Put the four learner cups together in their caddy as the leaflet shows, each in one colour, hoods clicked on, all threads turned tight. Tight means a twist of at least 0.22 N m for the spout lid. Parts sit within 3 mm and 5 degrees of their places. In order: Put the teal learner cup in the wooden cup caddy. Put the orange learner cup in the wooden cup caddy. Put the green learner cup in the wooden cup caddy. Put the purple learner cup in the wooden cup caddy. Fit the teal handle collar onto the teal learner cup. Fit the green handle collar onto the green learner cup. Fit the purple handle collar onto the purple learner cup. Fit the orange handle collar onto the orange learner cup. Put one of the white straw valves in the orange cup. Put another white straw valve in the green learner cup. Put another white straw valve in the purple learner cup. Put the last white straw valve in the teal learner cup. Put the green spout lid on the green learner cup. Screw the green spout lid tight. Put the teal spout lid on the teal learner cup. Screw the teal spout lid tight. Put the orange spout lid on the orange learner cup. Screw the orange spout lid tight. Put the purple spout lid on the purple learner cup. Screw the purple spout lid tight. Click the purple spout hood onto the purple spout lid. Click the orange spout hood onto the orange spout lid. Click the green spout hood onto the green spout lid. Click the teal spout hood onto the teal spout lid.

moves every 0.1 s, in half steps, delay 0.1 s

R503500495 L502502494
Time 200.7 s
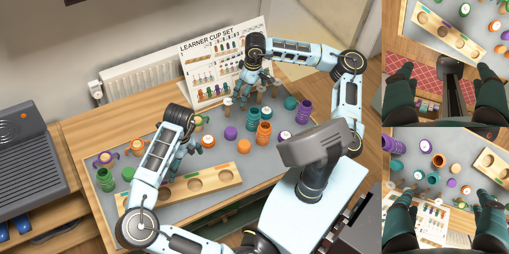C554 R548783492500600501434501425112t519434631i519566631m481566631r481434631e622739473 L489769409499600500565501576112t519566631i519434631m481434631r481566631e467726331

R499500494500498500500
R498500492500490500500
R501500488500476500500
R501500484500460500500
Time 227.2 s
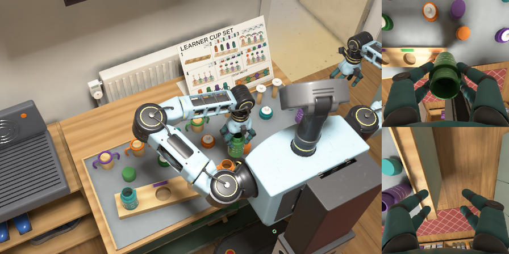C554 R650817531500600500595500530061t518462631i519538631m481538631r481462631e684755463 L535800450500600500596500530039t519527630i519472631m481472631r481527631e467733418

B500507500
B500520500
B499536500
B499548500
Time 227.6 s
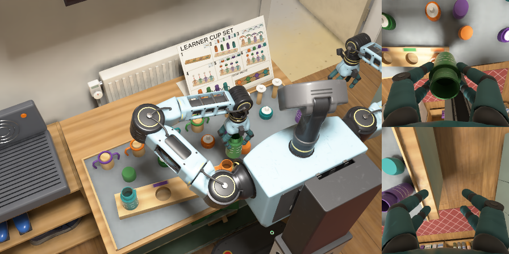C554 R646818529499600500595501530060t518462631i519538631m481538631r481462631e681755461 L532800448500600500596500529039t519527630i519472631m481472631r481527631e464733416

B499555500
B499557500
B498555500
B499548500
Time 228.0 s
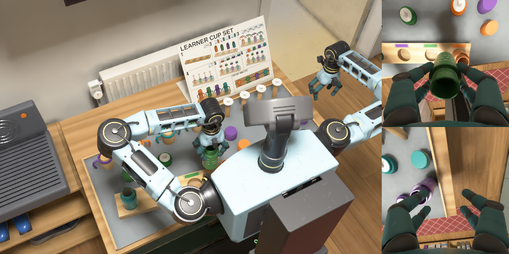C554 R622817516500600500595500530061t518462631i519538631m481538631r481462631e656755447 L507800435500600500596500530039t519527630i519472631m481472631r481527631e439733403

B499536500
R503500499 B500522500
hold
hold
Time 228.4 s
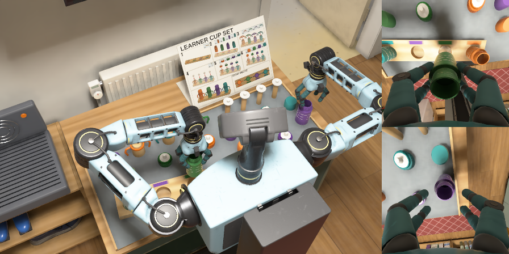C554 R612816511500600500595500530061t518462631i519538631m481538631r481462631e646755442 L497800430501600500596499529039t519527630i519472631m481472631r481527631e430733398

hold
hold
hold
hold
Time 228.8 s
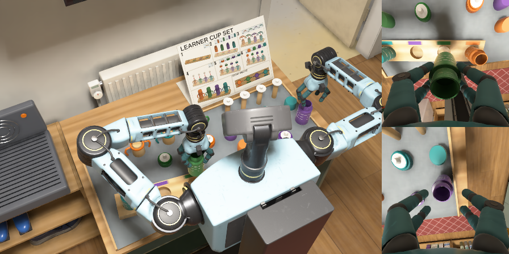C554 R614817512499600500595501530060t518462631i519538631m481538631r481462631e647755443 L499800431500600500596500529039t519527630i519472631m481472631r481527631e430733398

hold
hold
hold
hold
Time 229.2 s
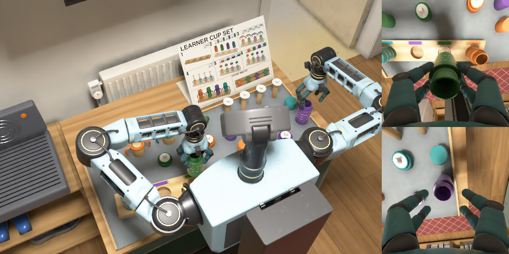C554 R613817512500600500595500530061t518462631i519538631m481538631r481462631e647755443 L498800431500600500596500529039t519527630i519472631m481472631r481527631e430733398

hold
L498516496
L498534496
L496560495
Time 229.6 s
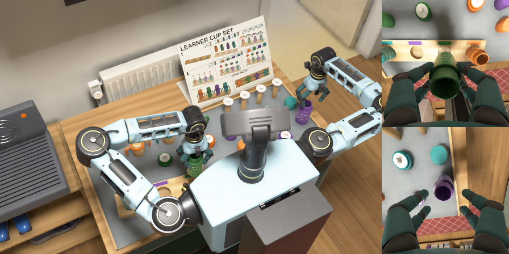C554 R613817511500600500595500530061t518462631i519538631m481538631r481462631e647755443 L498801430500600500596500529039t519527630i519472631m481472631r481527631e430733398

L496578495
L496586495500498500500
L496582495
L496566495
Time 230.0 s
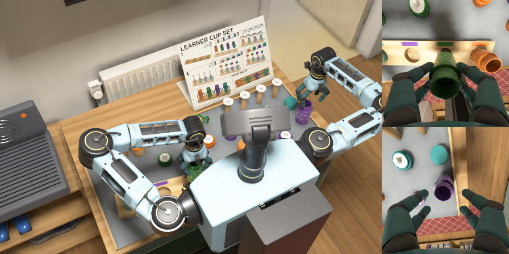C554 R613817511500600500595500530061t518462631i519538631m481538631r481462631e647755443 L498814430500600499595500530039t519527630i519472631m481472631r481527631e430739400

L496548495
L498526496
L498512496
hold
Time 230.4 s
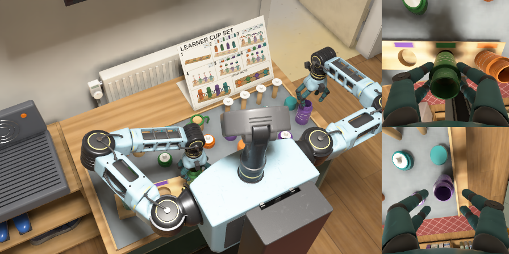C554 R613817511500600500595500530061t518462631i519538631m481538631r481462631e647755443 L497822430500600499595500530039t519527630i519472631m481472631r481527631e430743402

hold
L499498497
hold
R497508498 L501506498
R492528497 L501520498
R491550499 L501532498503500499500
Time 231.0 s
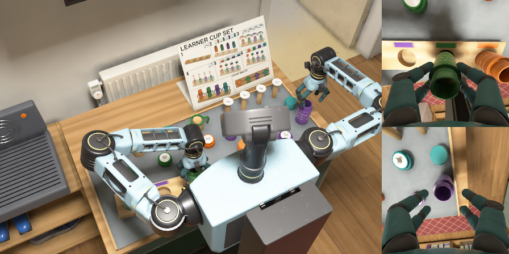C554 R613818511500600500595500530061t518462631i519538631m481538631r481462631e647755443 L497823430500600500595500530039t519527630i519472631m481472631r481527631e430744402

R491566499 L501536498
R494568498501500498500 L501538498e508514510
R497560498 L499536497t500487497
R499542497 L499528497500500500500
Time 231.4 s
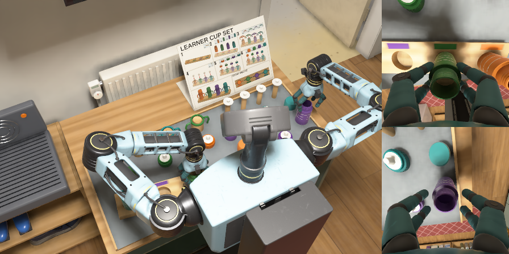C554 R612827512500600500595500530060t518462631i519538631m481538631r481462631e645755445 L498829430500600500595500530039t519527630i519472631m481472631r481527631e431747403

R499522497
hold
hold
hold
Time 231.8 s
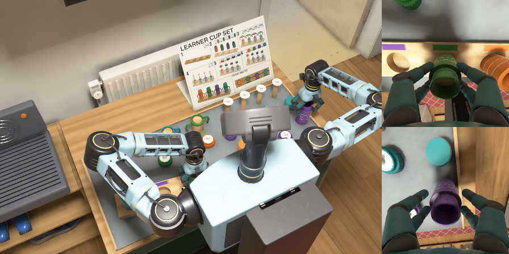C554 R612833512500600500595500530061t518462631i519538631m481538631r481462631e645755446 L498832430500600500595500530039t519527630i519472631m481472631r481527631e432748404

Rt500512500i500488500m500488500r500512500 Lt500493499i500512497m500512497r500489498
Lt499500500i500499500m500499500r500499500
Rt500512500i500488500m500488500r500512500 Lt500502500i500498500m500498500r500502500
Rt500501500i500499500m500499500r500501500 Lt500504500i500496500m500496500r500504500
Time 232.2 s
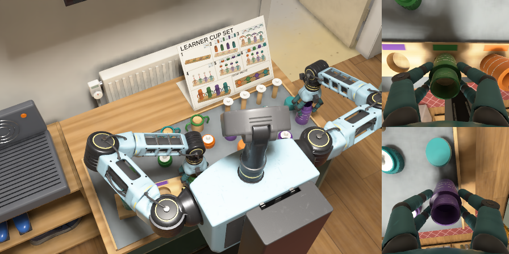C554 R612833512500600500595500530043t518471631i519530631m481529631r481471631e645755446 L498832430500600500595500530042t519528631i519470631m481470631r481529631e432748404

Rt500505499i500491498m500491498r500509498 Lt500509500i500492500m500491500r500509500
Rt500512497i500481495m500481495r500518495 Lt500510500i500490500m500490500r500510500
Rt500516495i500475492m500475492r500524492 Lt500507500i500494500m500494500r500507500
L499500497t500502500i500498500r500503500
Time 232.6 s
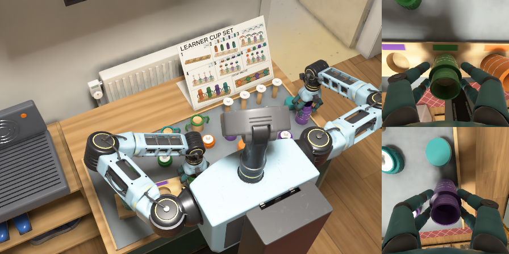C554 R612833512500600500595500530040t518472631i519528631m481528631r481472631e645755446 L498832430500600500595500530059t519537631i519463631m481463631r481537631e432748404

R499488497 L499490497
R499470497t500514496 L499470497
R491448492 L496444499
R475426483 L486420503500498500500
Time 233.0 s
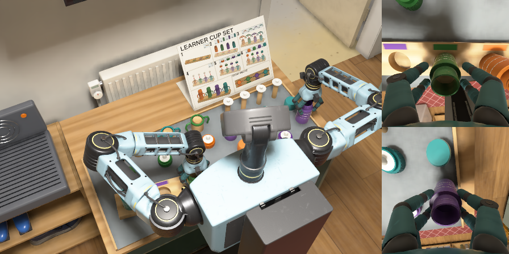C554 R612830512500600500595500530039t519473630i519528631m481528631r481473631e645755446 L498830430500600500595500530060t519538631i519462631m481462631r481538631e431747404

R452420468 L463414512500496500500
R427424451 L431424524
R406438439 L400442534500494500500
R394452432 L379462544500494500500
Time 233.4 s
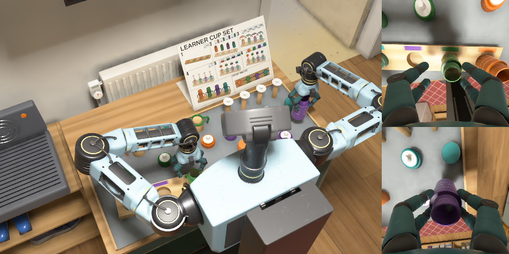C554 R601817505500600501595499530039t519473630i519528631m481528631r481473631e646754443 L488815434500600501595499532060t519538631i519462631m481462631r481538631e425740394

R387464427 L370478548500492500500
R386470426 L367488548499492502500
R385474423 L367494548499492502500e478504454
R385476423 L366498550501492503500e484504466
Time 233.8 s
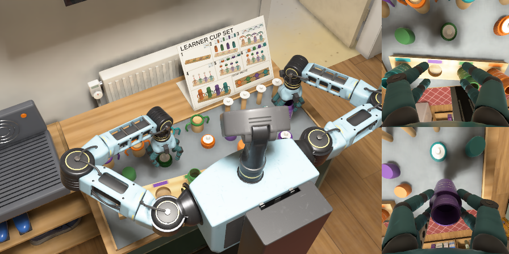C554 R584811495501600501595499530039t519473630i519528631m481528631r481473631e645753446 L469812441501600500593499536060t519538631i519462631m481462631r481538631e420741385

R385478423 L366498550501492503500e489506476
R385476423e445478564 L367498548501492503500e493510486
R384476425 L375500544501492503500e498506496
R385476423 L390500539502492501500
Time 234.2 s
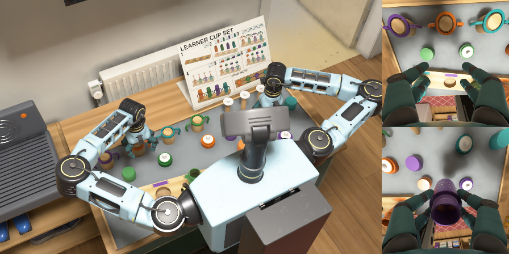C554 R562807481501600501595499530039t519473630i519528631m481528631r481473631e635750459 L443812451501600500591499541060t519538631i519462631m481462631r481538631e417742380

R385478423 L408500533
R385478423 L431500524502496501500
R385476423 L456500516501496503500
R385476423e377468555
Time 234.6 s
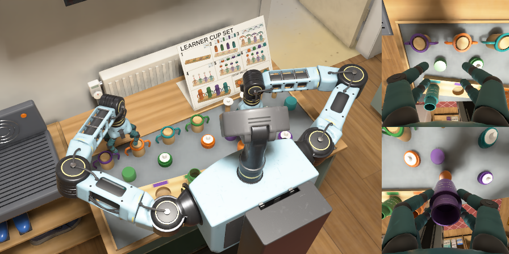C554 R545804470501600501595498530039t519473630i519528631m481528631r481473631e623747468 L431812455501600500590499543060t519538631i519462631m481462631r481538631e418743381

R385476423e374468545
R385478423e367470534
R386478422e363474522
R385478423e362476509
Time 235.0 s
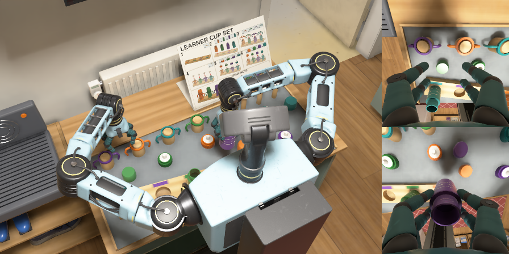C554 R525800458501600501595498530039t519473630i519528631m481528631r481473631e601741476 L429812456500600500590500544060t519538631i519462631m481462631r481538631e418743381

R385476423 L501498498
R386476422
R386476422 L501498498
R386478422
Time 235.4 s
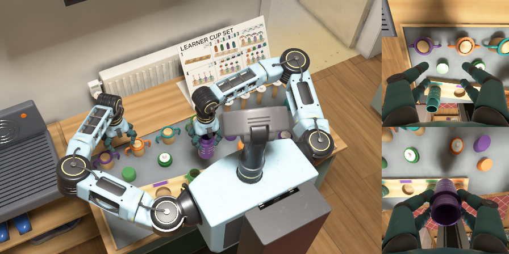C554 R503795443502600501595498530039t519473630i519528631m481528631r481473631e572737475 L429812456500600500590500544060t519538631i519462631m481462631r481538631e418743381

R385478423
R387482425
R387490425
R390500424
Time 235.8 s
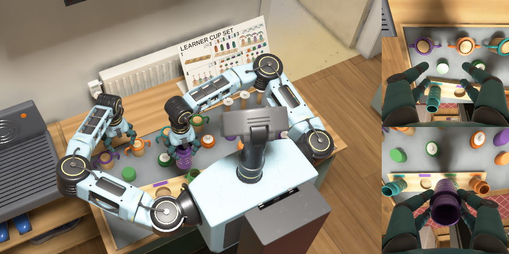C554 R486792433502600500595498530039t519473630i519528631m481528631r481473631e555735469 L429812456500600500590500544060t519538631i519462631m481462631r481538631e418743381

R401520432
R421546445499500504500
R450576464
R474600481
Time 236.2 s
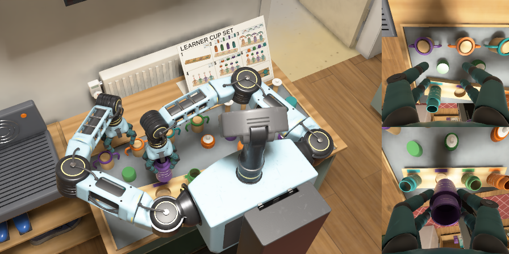C554 R469799421502600500595498530039t519473630i519528631m481528631r481473631e536739456 L429812456500600500590500544060t519538631i519462631m481462631r481538631e418743381

R491610492
R499606497
R504588498
R504568498
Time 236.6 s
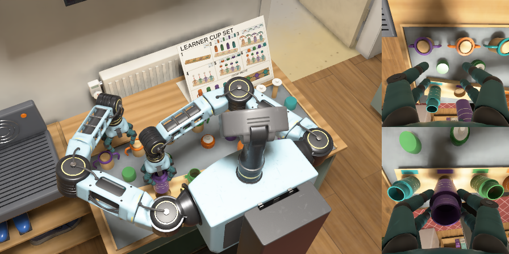C554 R467815421501600500595499530039t519473630i519528631m481528631r481473631e534746455 L429812456500600500590500544060t519538631i519462631m481462631r481538631e418743381

R503542499
R501522498
hold
Ri501476492m501476492r501522493
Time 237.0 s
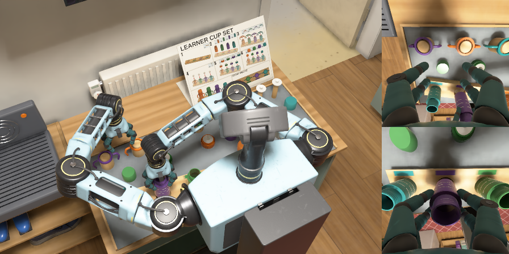C554 R467822421500600500595500530039t519473630i519528631m481528631r481473631e534750455 L429812456500600500590500544060t519538631i519462631m481462631r481538631e418743381

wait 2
Rt499513497i501476492m501476492r501522493
R504498501i501476492m501476492r501522493
R506498502i501476492m501476492r501522493 L504498501
Ri501477492m501476492r501522493
Ri501477492m501476492r501522493
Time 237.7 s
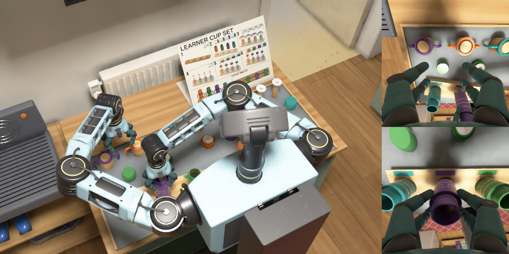C554 R467822421500600500595500530039t518473630i519528631m481528631r481473631e534750455 L429812456500600500590500544060t519538631i519462631m481462631r481538631e418743381

Ri501477492m501476492r501522493
Ri501477492m501476492r501522493 L504498498
Ri501477492m501476492r501522493
Ri501477492m501476492r501522493
R504506498i501477492m501476492r501522493
R504520498i501477492m501476492r501522493
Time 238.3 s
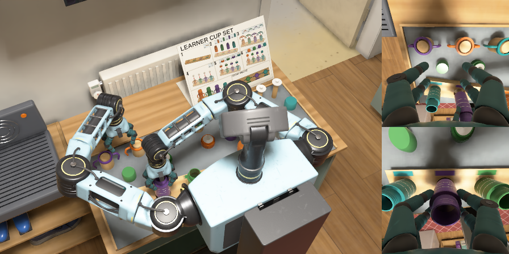C554 R468822421500600500595500530039t518473630i519528631m481528631r481473631e534750455 L429812456500600500590500544060t519538631i519462631m481462631r481538631e418743382

R505532496i501477493m501476492r501522493
R502536497i501477493m501476492r501522493
R504536498i501477492m501476492r501522493
R503534499i501477492m501476492r501522493 L503498499
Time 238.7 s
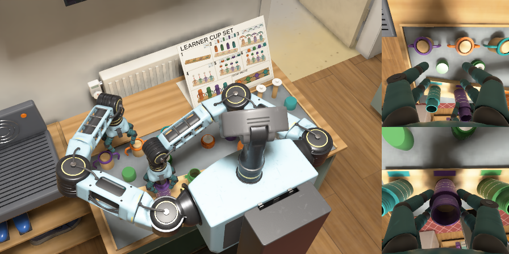C554 R468829420500600500595500530039t518473630i519528631m481528631r481473631e533753454 L429812456500600500590500544060t519538631i519462631m481462631r481538631e418743382

R503526499i501477492m501476492r501522493
R503516499i501477493m501476492r501522493
Ri501477493m501476492r501522493
Ri501477492m501477492r501522493
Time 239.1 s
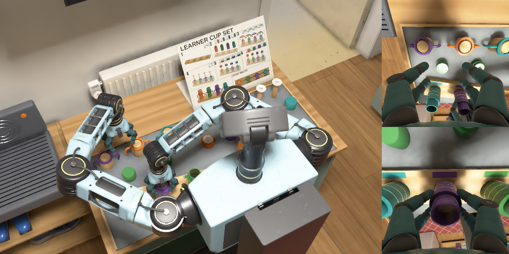C554 R468832420500600500595500530039t518472630i519528631m481528630r481473631e533755454 L429812456500600500590500544060t519538631i519462631m481462631r481538631e418743382

Ri501477492m501477492r501522493
Ri501477492m501477492r501522493
Rt500511497i501483495m501482495r501517495
Rt500504499i500494499m500494499r500506499
Rt500499500i500501500m500501500r500499500
Rt500497500i500503500m500503500r500497500
Rt500495500i500505500m500505500r500495500
Rt500490500i500509500m500509500r500490500
hold
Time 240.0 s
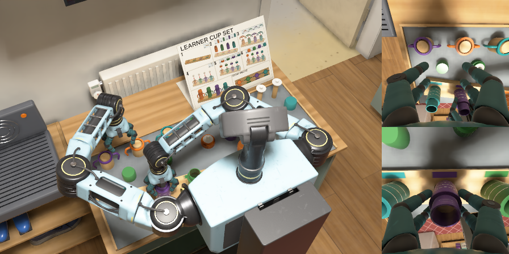C554 R468832420500600500595500530048t518468630i519532631m481532631r481469631e533755454 L429812456500600500590500544060t519538631i519462631m481462631r481538631e418743382

Rt500495500i500505500r500495500
hold
Rt500501500
R503496499t500501501
R503480499
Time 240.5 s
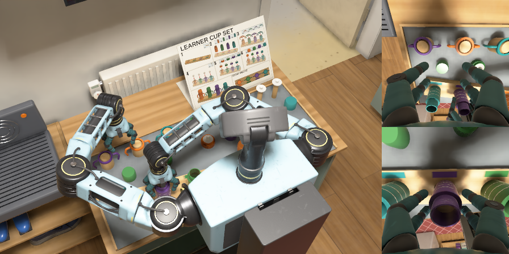C554 R468832420500600500595500530060t518462630i519538631m481538631r481462631e533755454 L429812456500600500590500544060t519538631i519462631m481462631r481538631e418743382

R503460499
R505436503500498500500
R512420515
R527418539500496500500
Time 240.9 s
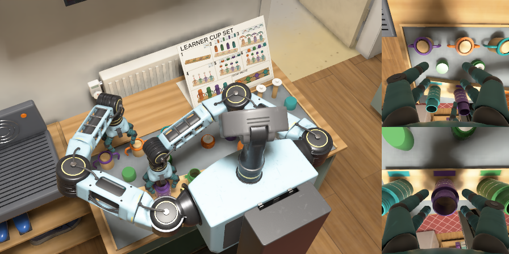C554 R468823421500600500595500530060t518462631i519538631m481538631r481462631e535750456 L429812456500600500590500544060t519538631i519462631m481462631r481538631e418743382

R544430568
R559448592500496500500
R566466607500496500500 L504498501
R572482613501496498500 L514502507
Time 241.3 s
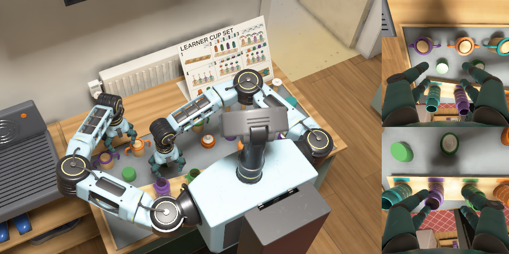C554 R475814432499600500595501532060t518462631i519538631m481538631r481462631e542745463 L429812456500600500590500544060t519538631i519462631m481462631r481538631e418743382

R572490615499494497500 L528508519
R574496617499494497500 L547516534
R573498618499494497500e588494537 L563524547
R574500617501494498500 L578530557
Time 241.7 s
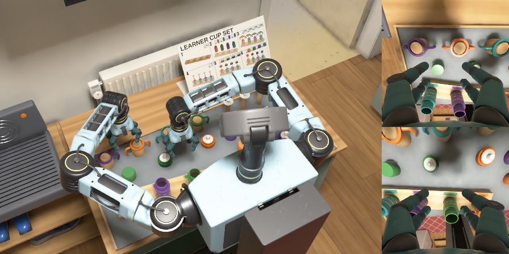C554 R488812455500600500593501536060t518462631i519538631m481538631r481462631e562744474 L436814461500600500590500544060t519538631i519462631m481462631r481538631e421744388

R572500615 L589534564
R573498614501494498500 L594536568
R572498615 L598536570
R572498615501494498500 L594534568
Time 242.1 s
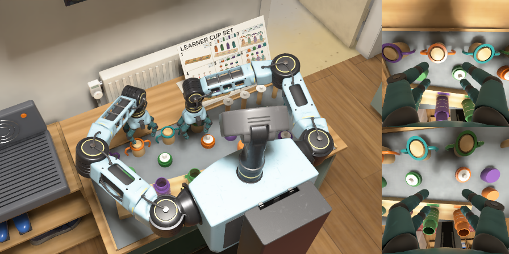C554 R499812472500600500592500538060t518462631i519538631m481538631r481462631e573743477 L449820471500600499590500544060t519538631i519462631m481462631r481538631e427746398

R570500614 L591532565
R570498612502494501500 L580530556
R568498608 L569524548
R561498596503496499500 L550518536
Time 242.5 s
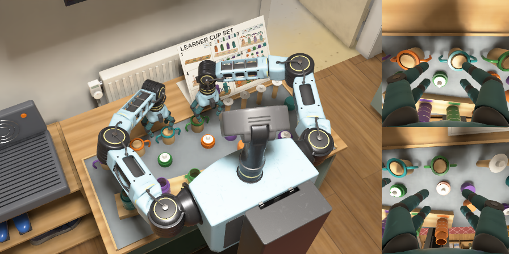C554 R512812495499600500591501542060t518462631i519538631m481538631r481462631e587745479 L465826484500600499590500544060t519538631i519462631m481462631r481538631e442752413

R551498582501496498500 L537514524
R538498562501496498500 L520508513
R528498545
R515498524
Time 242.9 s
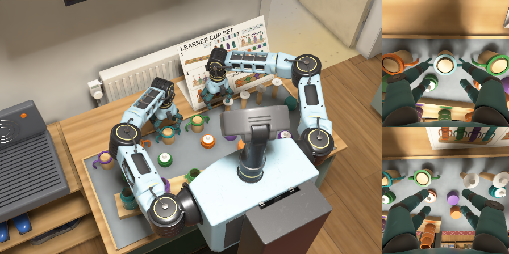C554 R520812507500600499590500544060t518462631i519538631m481538631r481462631e591746479 L470828487500600500590500544060t519538631i519462631m481462631r481538631e447754416

R508498510
hold
L499498497
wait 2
R499498497500498500500
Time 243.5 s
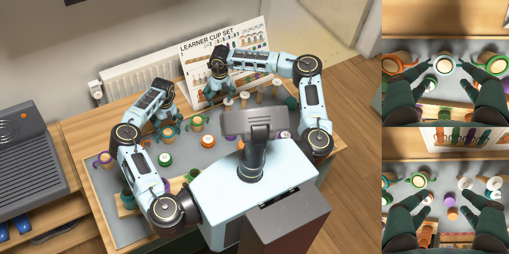C554 R521812509500600500590500544060t518462631i519538631m481538631r481462631e591746479 L470828487500600500590500544060t519538631i519462631m481462631r481538631e447754416

hold
L498500496
hold
hold
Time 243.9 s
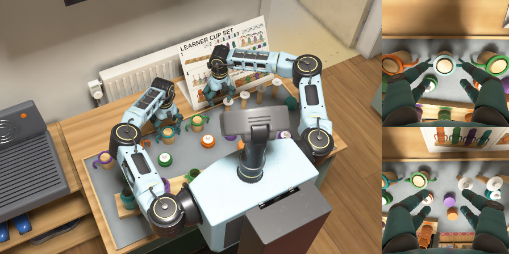C554 R521812509500600500590500544060t518462631i519538631m481538631r481462631e591746479 L470828487500600500590500544060t519538631i519462631m481462631r481538631e447754416

L498498496
hold
L499498497
hold
L501506498
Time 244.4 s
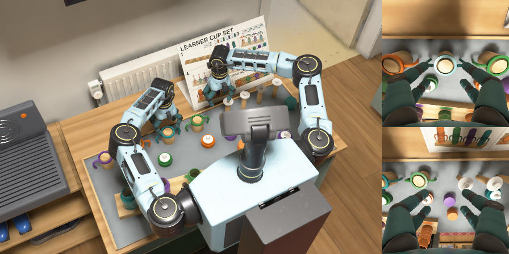C554 R521812509500600500590500544060t518462631i519538631m481538631r481462631e591746479 L469828487500600500590500544060t519538631i519462631m481462631r481538631e447754416

L499518497
L499532497
L499544497
L499544497
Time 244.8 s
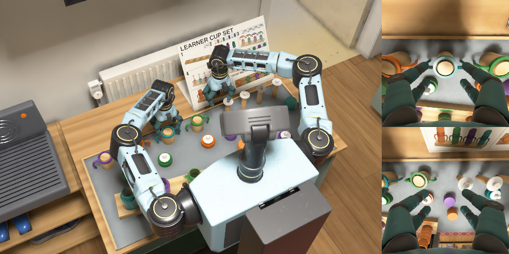C554 R521812509500600500590500544060t518462631i519538631m481538631r481462631e591746479 L469833487500600500590500544060t519538631i519462631m481462631r481538631e448757416

L499540497
L499526497
L501514496
hold
